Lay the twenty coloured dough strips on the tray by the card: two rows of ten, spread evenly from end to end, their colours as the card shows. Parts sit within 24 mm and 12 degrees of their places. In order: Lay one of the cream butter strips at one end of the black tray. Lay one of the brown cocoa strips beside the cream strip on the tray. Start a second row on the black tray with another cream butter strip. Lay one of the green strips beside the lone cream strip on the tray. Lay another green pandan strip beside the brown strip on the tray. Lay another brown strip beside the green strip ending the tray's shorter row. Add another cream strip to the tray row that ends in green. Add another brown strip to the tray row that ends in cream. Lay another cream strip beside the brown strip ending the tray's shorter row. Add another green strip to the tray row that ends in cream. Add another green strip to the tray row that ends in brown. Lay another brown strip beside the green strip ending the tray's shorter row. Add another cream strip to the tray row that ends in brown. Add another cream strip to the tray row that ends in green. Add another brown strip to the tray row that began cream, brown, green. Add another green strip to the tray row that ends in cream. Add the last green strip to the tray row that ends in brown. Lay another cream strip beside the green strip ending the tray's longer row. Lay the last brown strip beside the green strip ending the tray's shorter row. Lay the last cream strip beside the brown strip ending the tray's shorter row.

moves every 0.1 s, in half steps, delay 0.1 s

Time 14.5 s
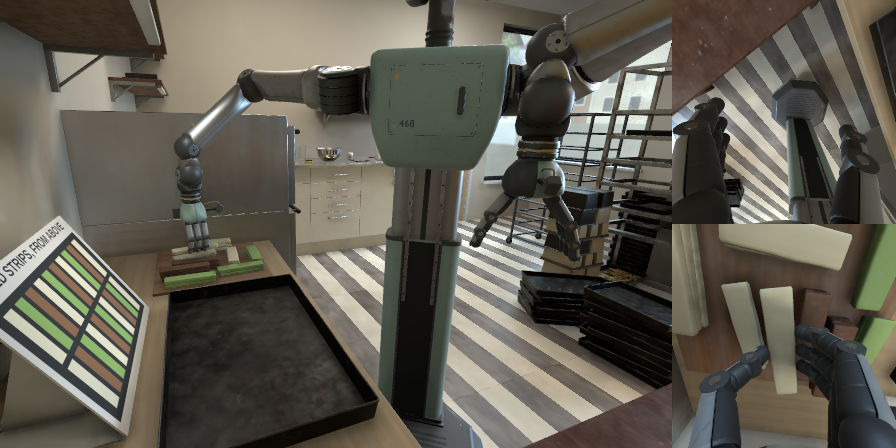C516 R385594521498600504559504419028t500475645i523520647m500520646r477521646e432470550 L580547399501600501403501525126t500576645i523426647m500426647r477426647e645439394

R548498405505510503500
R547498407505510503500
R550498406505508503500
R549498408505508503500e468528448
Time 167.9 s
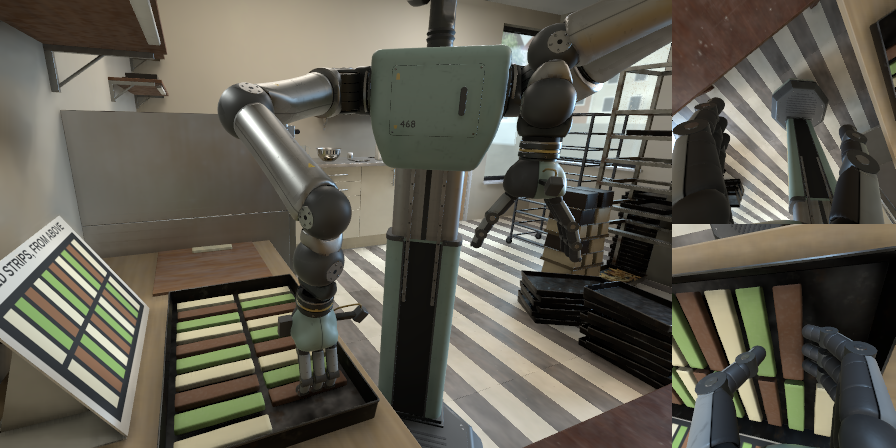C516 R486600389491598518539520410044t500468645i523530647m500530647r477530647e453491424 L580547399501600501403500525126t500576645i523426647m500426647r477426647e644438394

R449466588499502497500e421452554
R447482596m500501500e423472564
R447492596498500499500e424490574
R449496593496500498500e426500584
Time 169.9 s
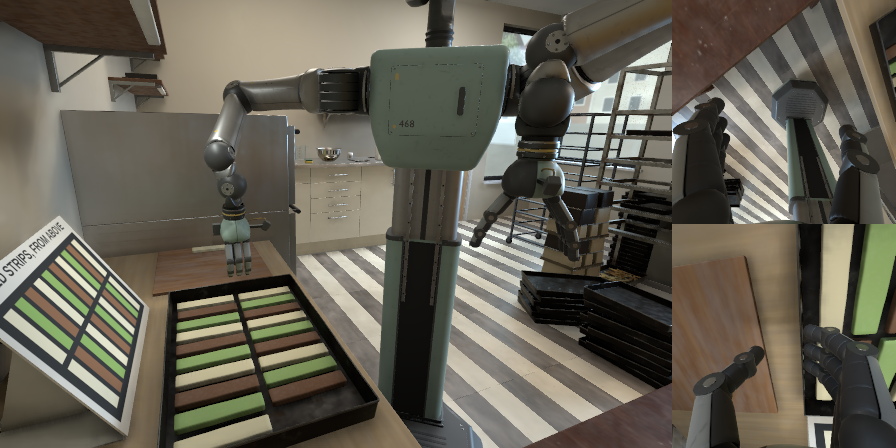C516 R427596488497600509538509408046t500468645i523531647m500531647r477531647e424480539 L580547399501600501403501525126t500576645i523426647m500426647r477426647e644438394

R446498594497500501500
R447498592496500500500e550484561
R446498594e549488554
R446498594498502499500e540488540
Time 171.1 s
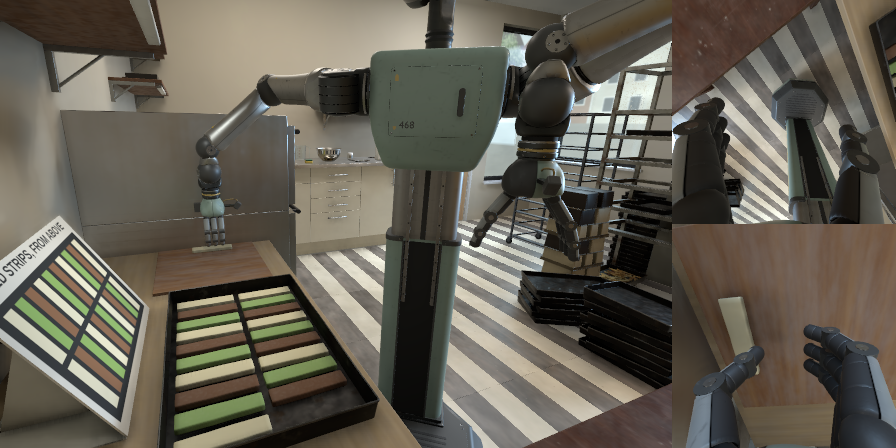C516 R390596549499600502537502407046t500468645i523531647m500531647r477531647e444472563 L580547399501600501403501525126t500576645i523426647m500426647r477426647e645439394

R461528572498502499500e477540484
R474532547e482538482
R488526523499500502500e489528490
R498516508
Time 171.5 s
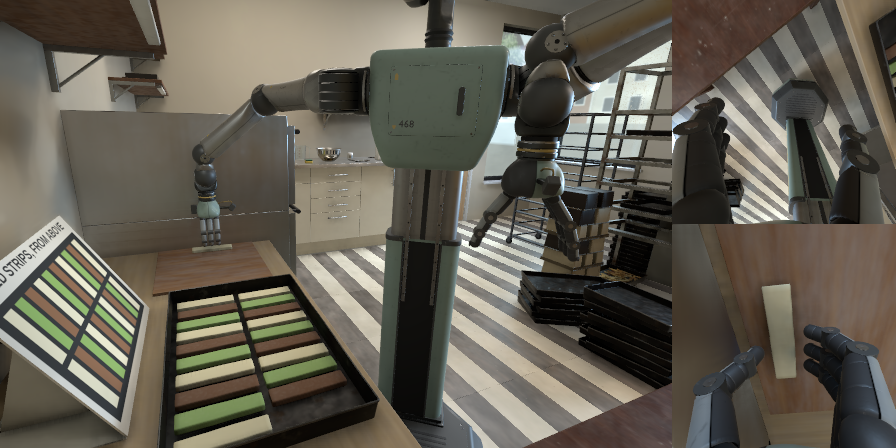C516 R382602562500600500536500407046t500467645i523531647m500531647r477531647e440480560 L580547399501600501403501525126t500576645i523426647m500426647r477426647e645439394

R503506504
hold
hold
hold
hold
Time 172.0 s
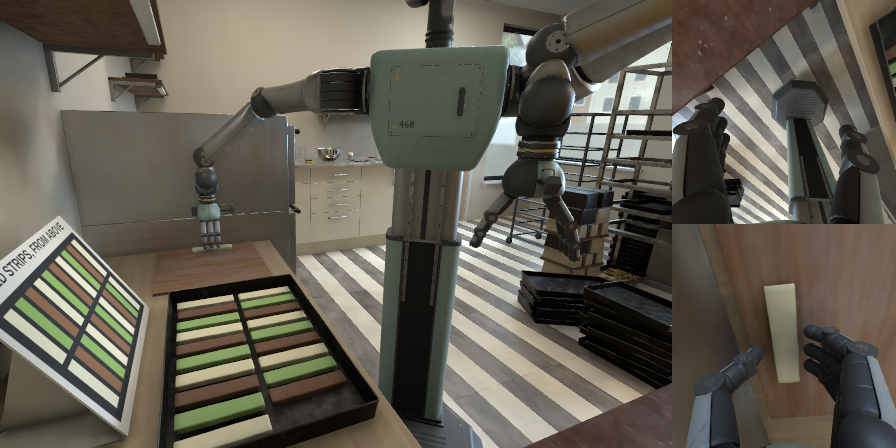C516 R382604563500600500536500407046t500467645i523531647m500531647r477531647e440482559 L580547399501600501403501525126t500576645i523426647m500426647r477426647e645439394

hold
R503496499
hold
R504498500
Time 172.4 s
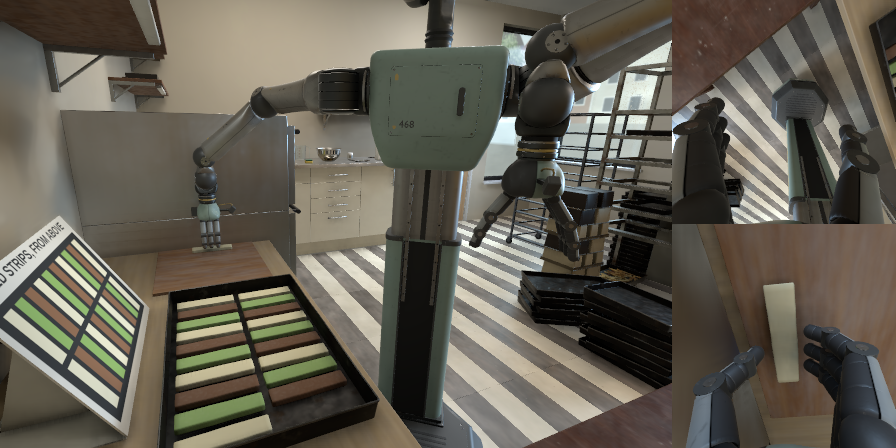C516 R382604563500600500536501407046t500467645i523531647m500531647r477531647e440482559 L580547399501600501403501525126t500576645i523426647m500426647r477426647e645439394

hold
hold
R504510502500498500500t500502500i500498500m500498500r500498500
R506522501500496500500t500505500i500495500m500495500r500495500
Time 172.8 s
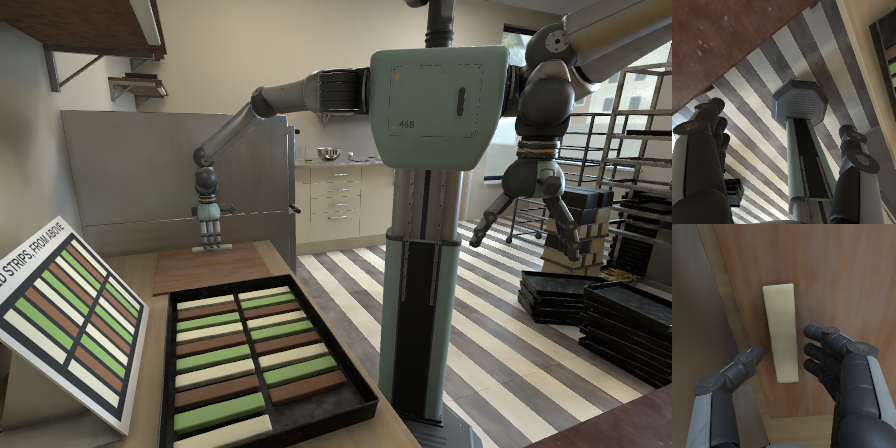C516 R382604563500600501536501407046t500468645i523531647m500531647r477531647e440482559 L580547399501600501403501525126t500576645i523426647m500426647r477426647e645439394

R504520500
R504514502t500505500i500495500m500495500r500495500
R504508502t500506500i500495500m500495500r500495500
Rt500505500i500495500m500495500r500495500
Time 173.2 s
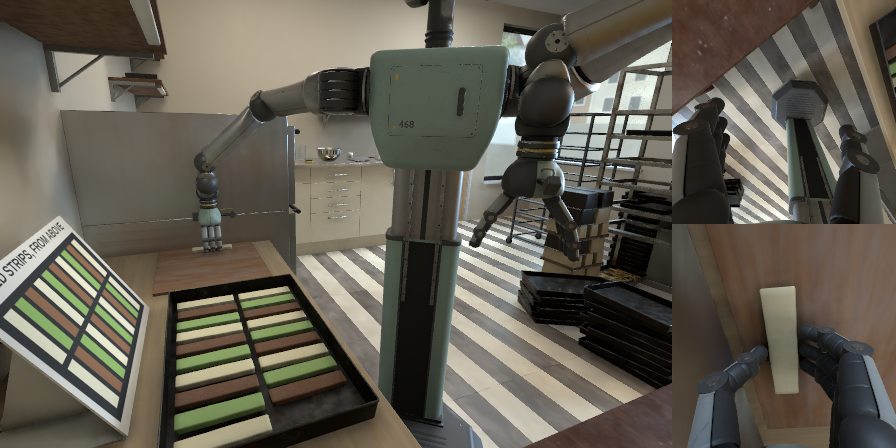C516 R383609562500600500538500407036t500472645i523526647m500526646r477526646e439485558 L580547399501600501403501525126t500576645i523426647m500426647r477426647e645439394

Rt500506500i500495500m500495500r500495500
Rt500501500i500495500m500499500r500495500
Rt500504499i500499500r500499500
Rt500505498i500499499m500499499
Rt500506498
R502498501t500506498i500498499m500497499r500498499
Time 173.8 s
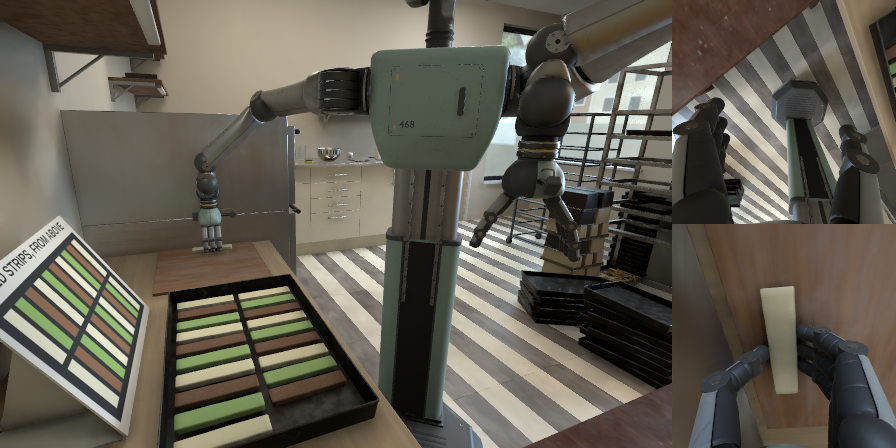C516 R383609562500600500538501407030t500475645i523523647m500523646r477522646e439485558 L580547399501600501403501525126t500576645i523426647m500426647r477426647e644439394

R503484499498500499500m500497500
R505468494
R522452471
R537444445498500499500
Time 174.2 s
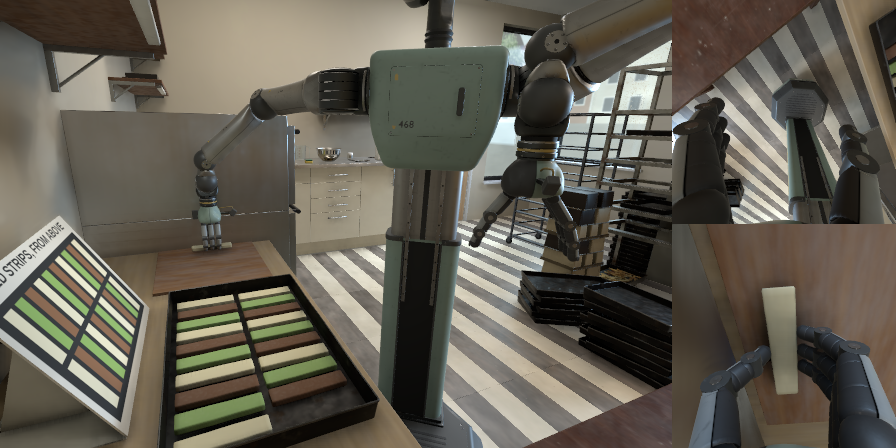C516 R383606562500600500538500407028t500476645i523523646m500522647r477522646e440482559 L579547399501600501403501525126t500576645i523426647m500426647r477426647e645439394

R548454423496500498500
R555474414496500498500
R556488407496500498500
R555496409496500498500e511502510
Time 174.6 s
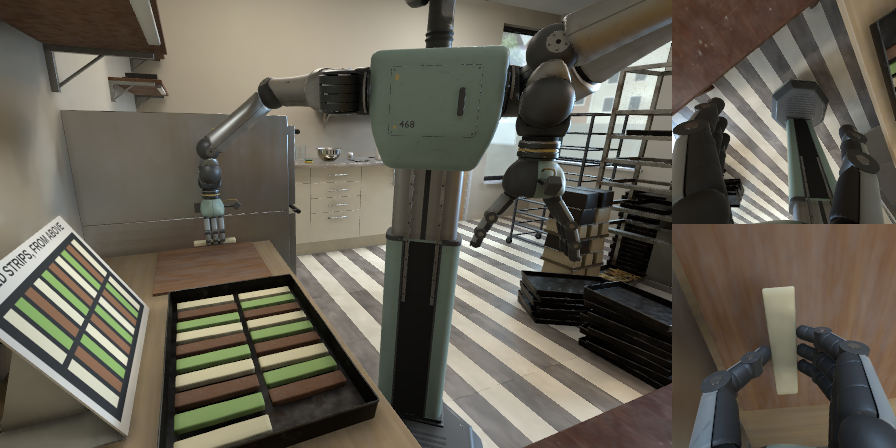C516 R393597546501600498538498408028t500477644i523522646m500522647r477522646e445474564 L580547399501600501403501525126t500576645i523426647m500426647r477426647e645439394

R556498407496500498500e506512505
R557498410496500498500
R556498407496500498500
R557498405496500498500
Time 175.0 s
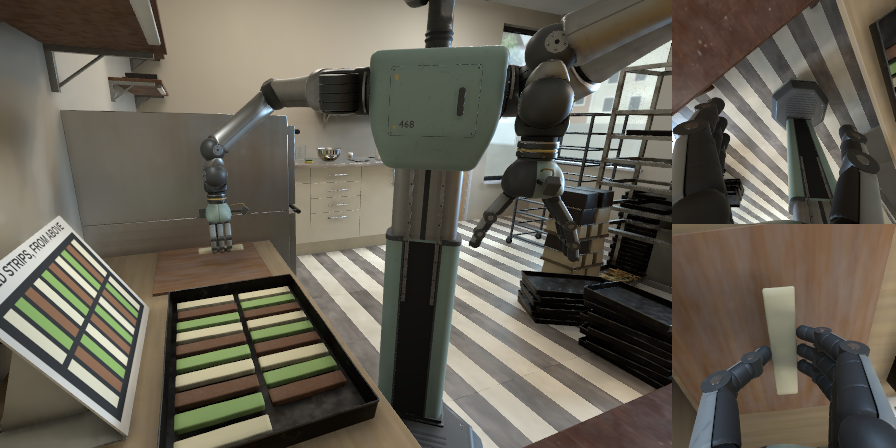C516 R406596523502600496538496408028t500477644i523522646m500522647r477522646e446476564 L580547399501600501403501525126t500576645i523426647m500426647r477426647e644439394

R557498410496500498500e482518486
R557498410495498497500
R555498409
R557498410496500498500
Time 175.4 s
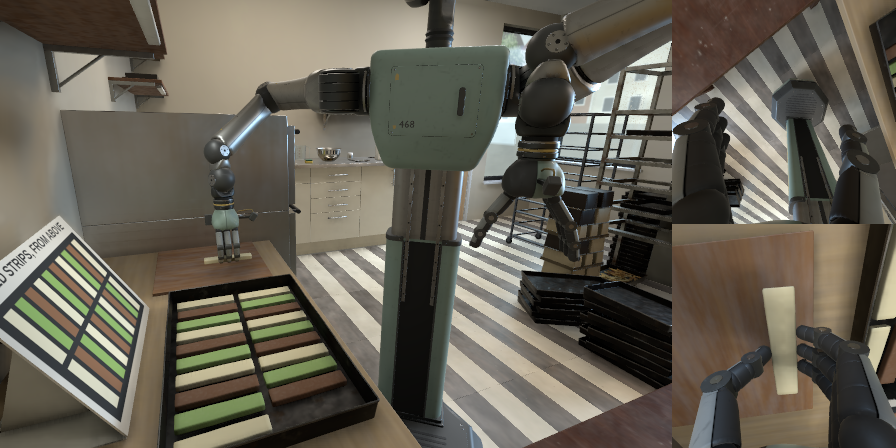C516 R418596503503600493539493408027t500477644i523522646m500522647r477522646e440479559 L580547399501600501403501525126t500576645i523426647m500426647r477426647e644439394

R557498410496500498500e461522458
R558498408496500498500e456520451
R557496410496500498500
R555496409496500498500e439494413
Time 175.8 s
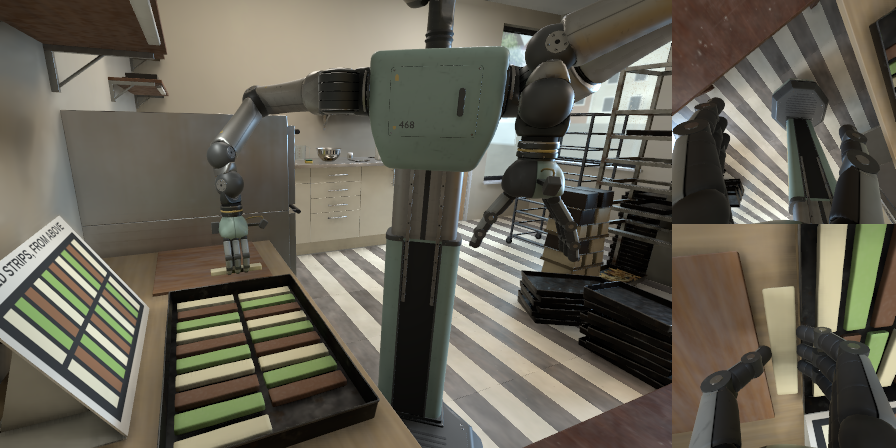C516 R428597485504600492538491408027t500477644i523522646m500522647r477522646e433482552 L580547399501600501403501525126t500576645i523426647m500426647r477426647e644439394

R555498409496500498500e436486396
R558498408e442494388
R558496408496500498500e453502389
R557498410
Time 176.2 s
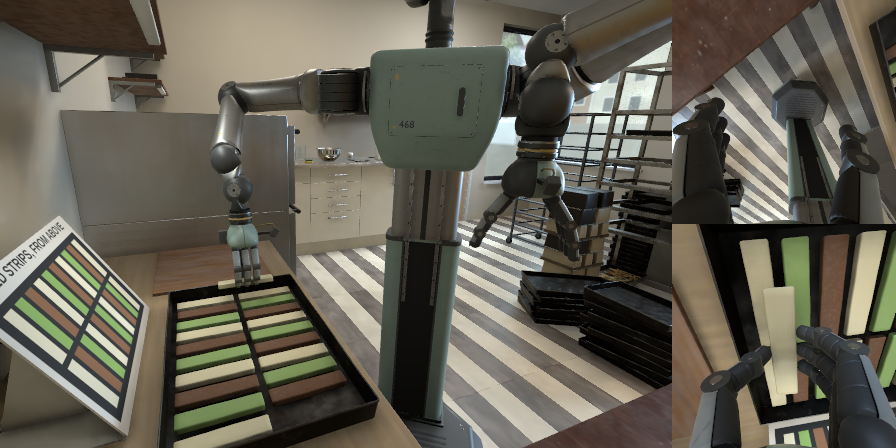C516 R440596464505599490538489408027t500477644i523522646m500522647r477522646e420481531 L580547399501600501403501525126t500576645i523426647m500426647r477426647e644438394

R556498412496500500500
R554498411496498500500
R554498411496498498500
R555498409496500498500
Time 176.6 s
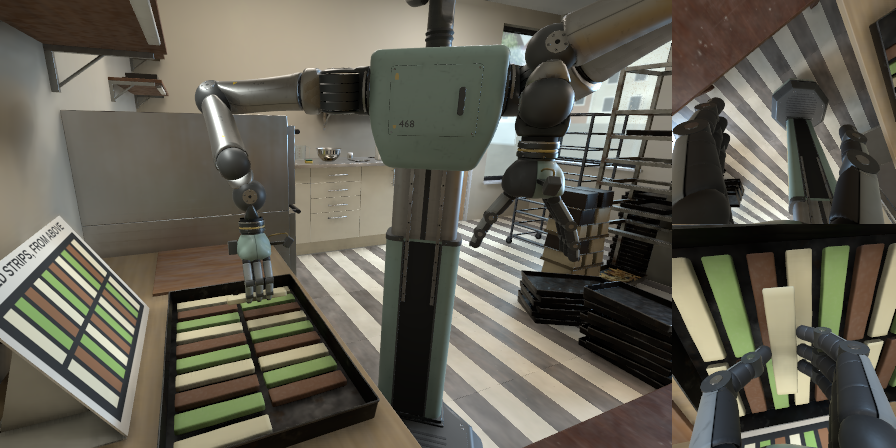C516 R452597444506599487539486409027t500477644i523522646m500522647r477522646e414484506 L580547399501600501403501525126t500576645i523426647m500426647r477426647e644438394

R555496409
R555498409496500498500
R554498411
R554498411496500500500e530504392
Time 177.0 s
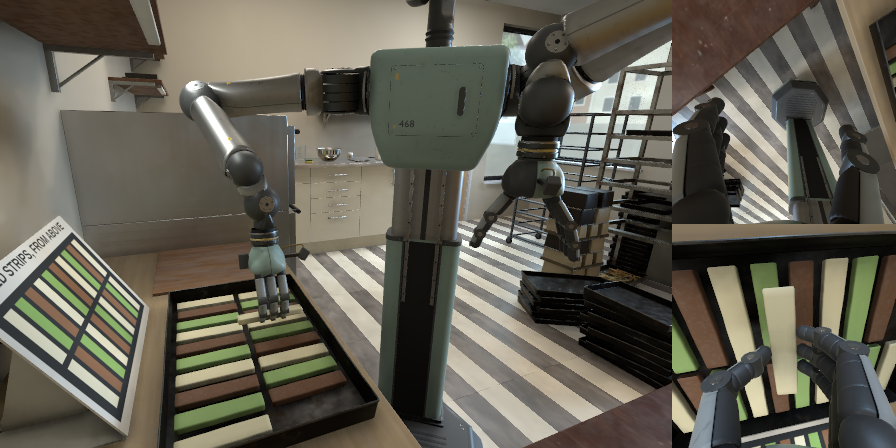C516 R464597423507599485538484409027t500477644i523522646m500522647r477522646e415487481 L580547399501600501403501525126t500576645i523426647m500426647r477426647e644438394

R555498409496500500500e537506396
R555498409e542512405
R557498410496498498500e548512410
R555500409e550506415
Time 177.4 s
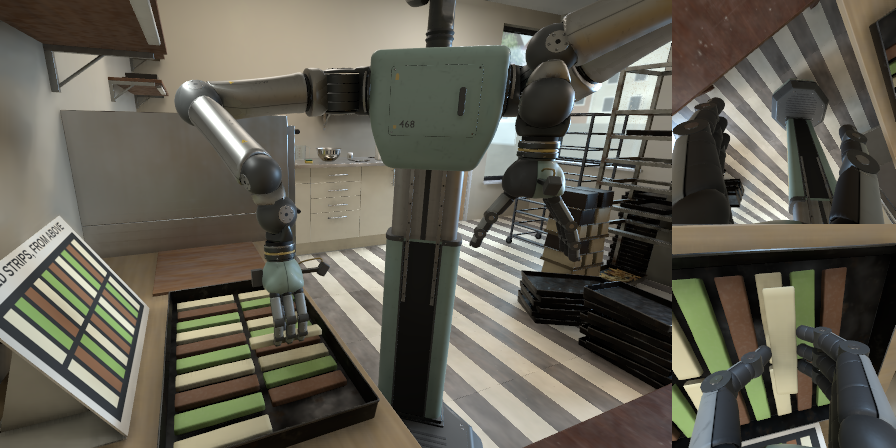C516 R478597400508598483539481410027t500477644i523522646m500522647r477522646e425489454 L580547399501600501403501525126t500576645i523426647m500426647r477426647e644438394

R553504408496500500500
R551510412496500500500
R547520425496500498500
R535530444496500498500
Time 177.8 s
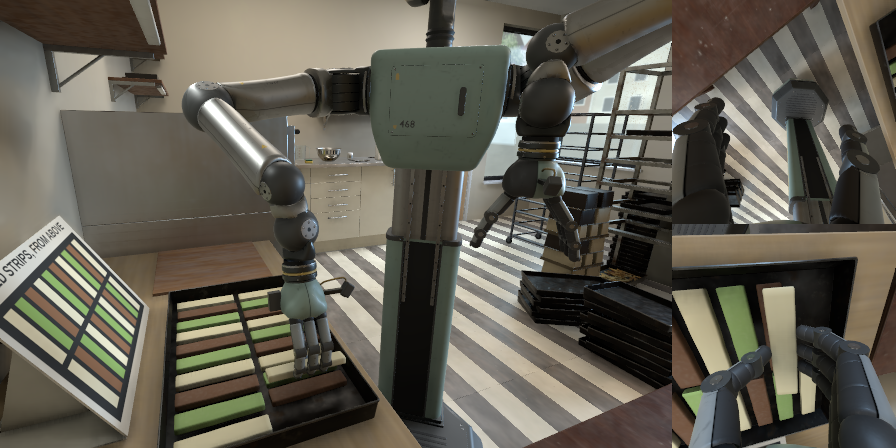C516 R488598382508598481539479410027t500477644i523522646m500522647r477522646e434491441 L580547399501600501403501525126t500576645i523426647m500426647r477426647e644438394

R520530470t500503500i500497500m500497499r500498500
R506522488
R500512500497500501500
hold
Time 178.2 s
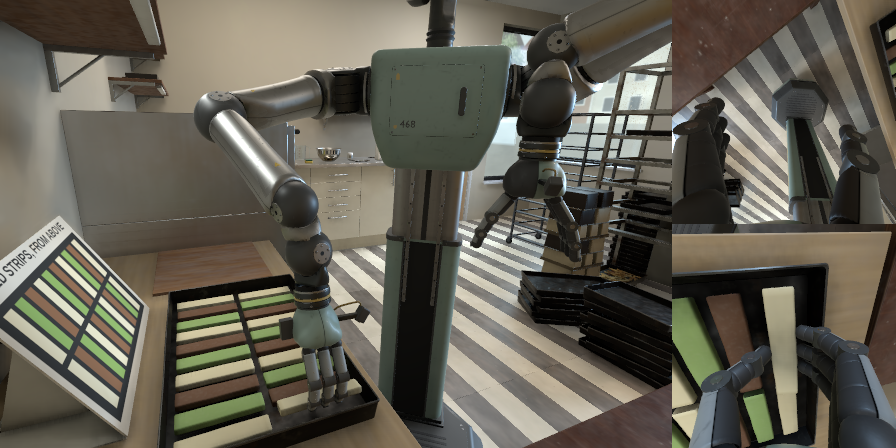C516 R494604374509598480539478410027t500477645i523522647m500522646r477522646e441496435 L580547399501600501403500525126t500576645i523426647m500426647r477426647e644438394

hold
hold
R498510499
R499520497
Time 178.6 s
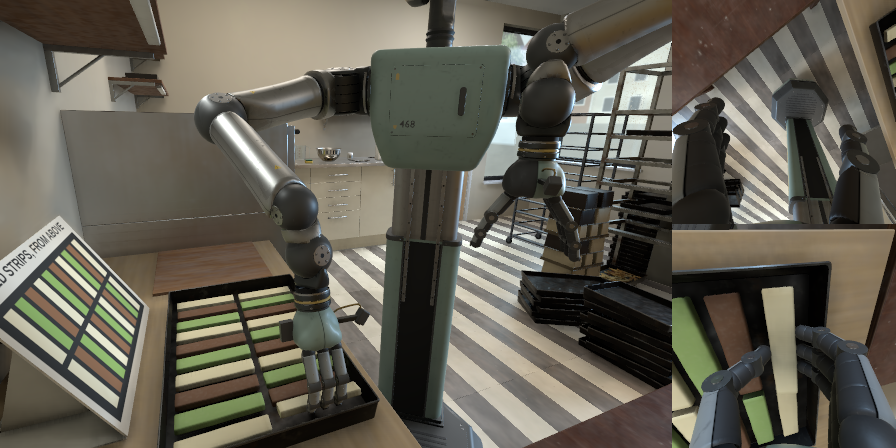C516 R493605374509597479539477411027t500476645i523521647m500521646r477522646e442497435 L580547399501600501403500525126t500576645i523426647m500426647r477426647e644438394

R500518500
R500508500
hold
hold
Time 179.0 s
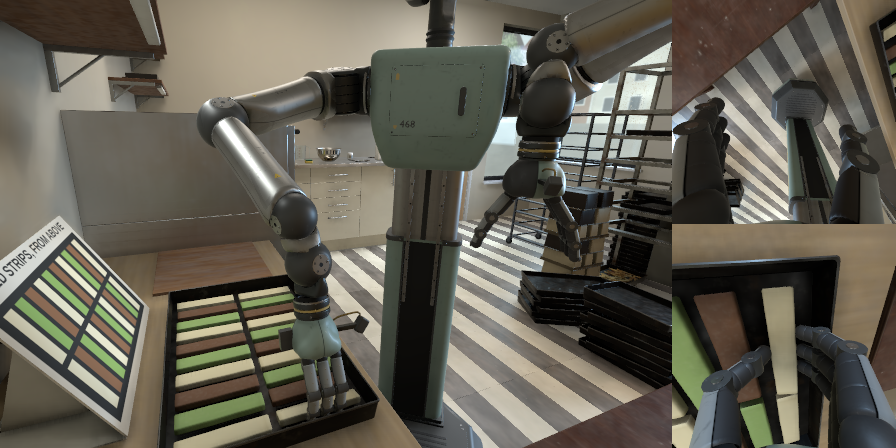C516 R493608373509597479539478411027t500477645i523521647m500521646r477522646e442499435 L580547399501600501403500525126t500576645i523426647m500426647r477426647e644438394

hold
R501498503
R501496503t500501500i500499500m500499500r500499500
R499494502t500499500i500501500m500501500r500501500
R499494502
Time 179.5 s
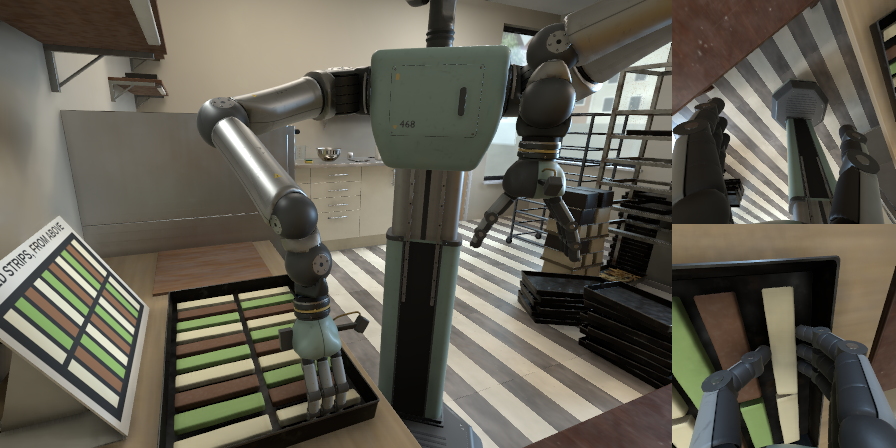C516 R493608373509597479539478411028t500476645i523521647m500522646r477522647e442499435 L580547399501600501403500525126t500576645i523426647m500426647r477426647e644438394

R501494503t500499500i500501500m500501500r500502500
R501492503t500499500i500502500m500502500
R500486500t500497500i500503500m500503500r500503500e504488493
R500480500t500496500i500505500m500504500r500504500
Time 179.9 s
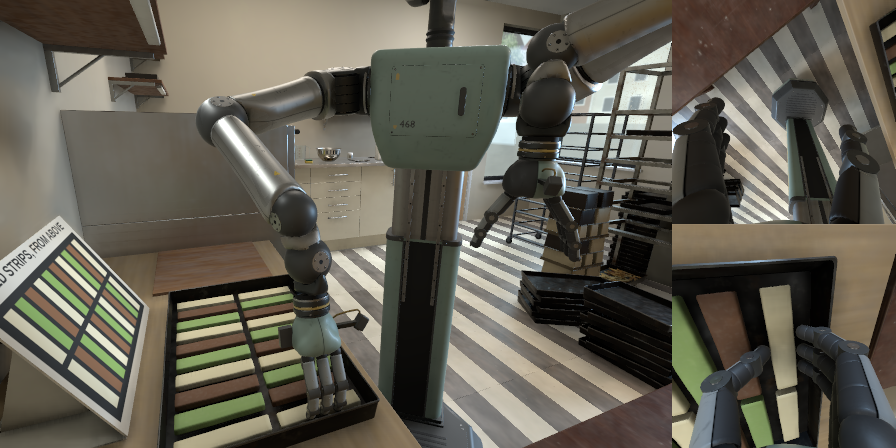C516 R493607374509597479539477411030t500475645i523523647m500523646r477523647e442498435 L580547399501600501403500525126t500576645i523426647m500426647r477426647e644438394

R501474503m500504500
R500470504
R501470503
R501476503
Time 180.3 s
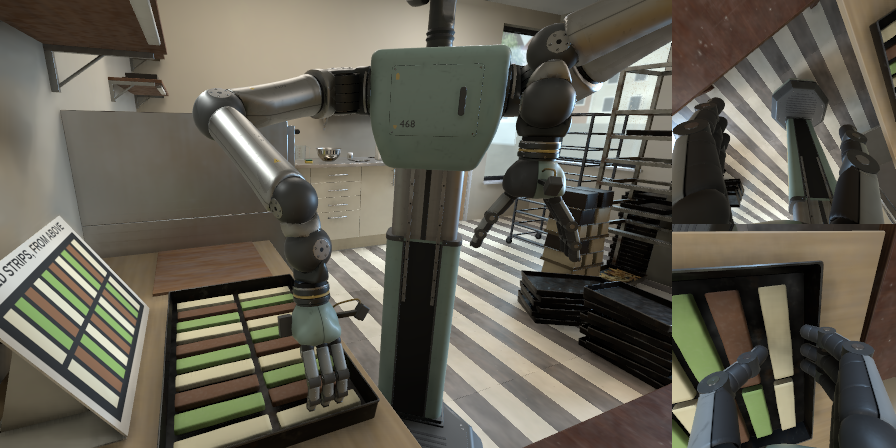C516 R493601373509597479539477411038t500471645i523527647m500527647r477527647e441495435 L580547399501600501403500525126t500576645i523426647m500426647r477426647e644438394

R499488502
hold
R502498501
hold
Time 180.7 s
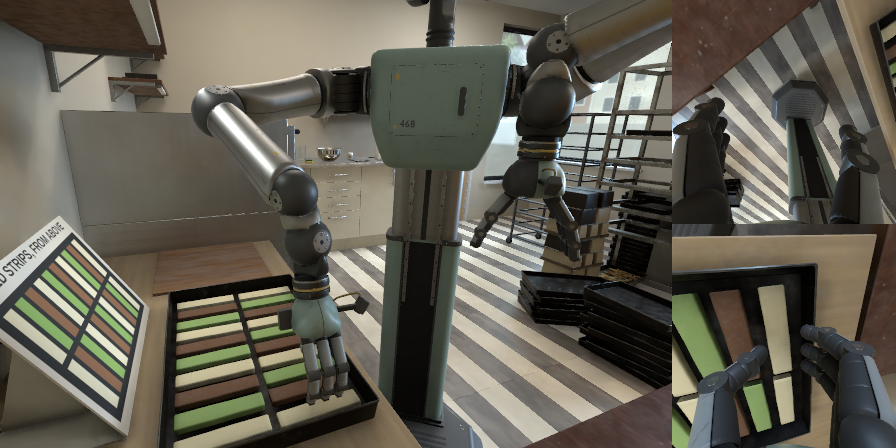C516 R493599373509597479539477411039t500471645i523528647m500527647r477527647e440493435 L580547399501600501403500525126t500576645i523426647m500426647r477426647e644438394

R501496503t500499500i500501500m500501500r500501500
R499484502502500501500t500495500i500504500m500504500r500505500
R498466504504500502500t500492500i500508500m500508500r500508500
R494440508505500503500t500489500i500511500m500511500r500511500
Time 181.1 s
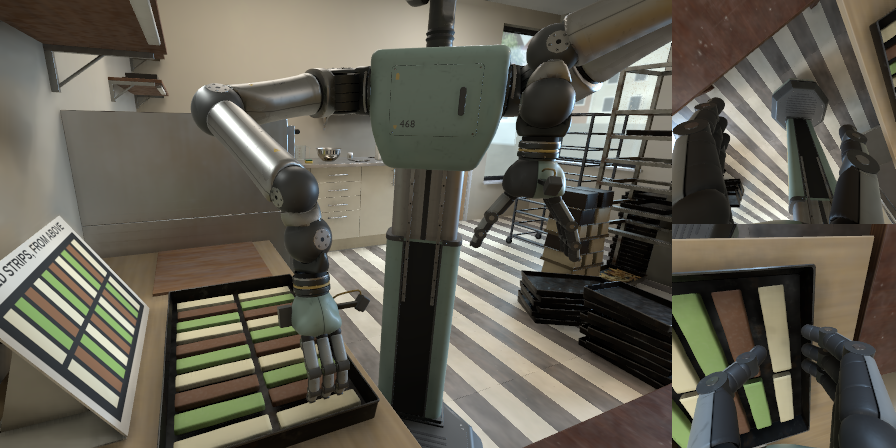C516 R493597373509598480539478410042t500469645i523529647m500529647r477529647e440493435 L580547399501600501403500525126t500576645i523426647m500426647r477426647e644438394

R483422516507500504500t500488500i500512500m500512500r500512500e487448504
R469412529510500503500t500487500i500512500m500512500r500512500
R456418543510502503500t500487500i500512500m500512500r500512500
R448426550509500505500t500487500i500512500m500512500r500512500
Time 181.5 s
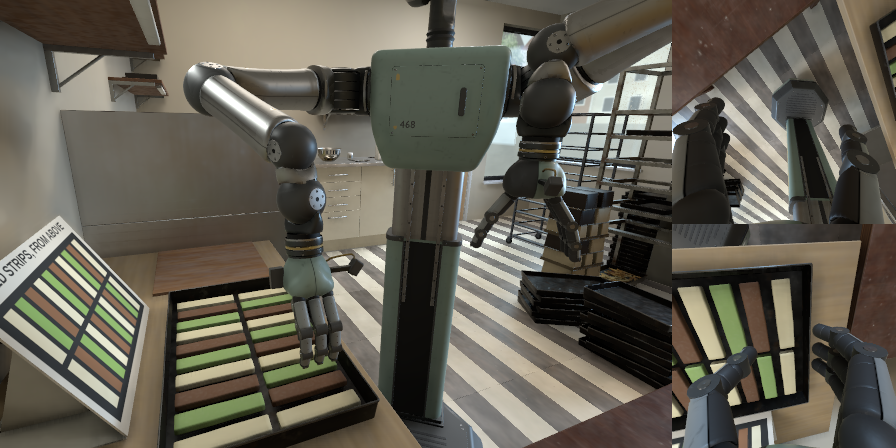C516 R488581378507599485539484409068t500457645i523542647m500542647r477542647e437483437 L580547399501600501403500525126t500576645i523426647m500426647r477426647e645438394

R441436555511500505500t500487500i500512500m500512500r500512500
R437442558510500503500t500486500i500512500m500512500r500512500
R435450561510500503500t500487500i500512500m500512500r500512500e466466554
R433456565511500505500t500487499i500512499m500512499r500512499e471450553
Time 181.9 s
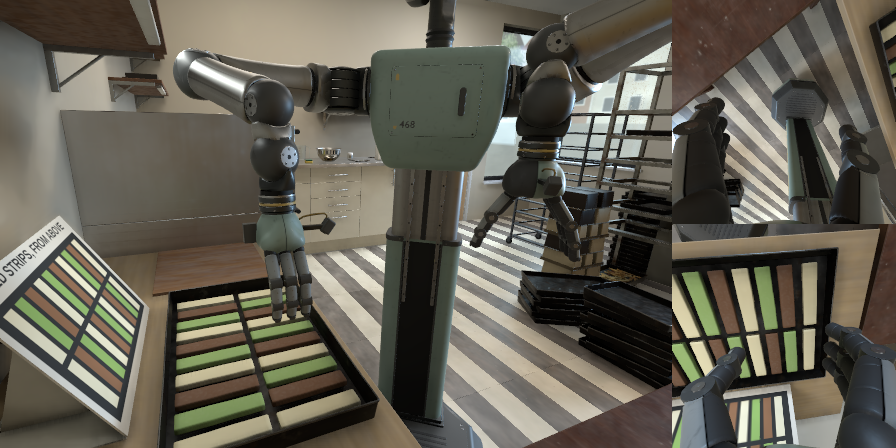C516 R473566392503600493539492408100t500441646i523558647m500558647r477558647e426473452 L580547399501600501403500525126t500576645i523426647m500426647r477426647e645438394

R434460563511500505500t500487499i500512499m500512499r500512499e476444553
R442464558510500503500t500488499i500511499m500508500r500508500e482456549
R454472546508500502500t500492500i500509500m500506501r500506501e486472540
R466480532505500503500m500505500r500505500e495478524
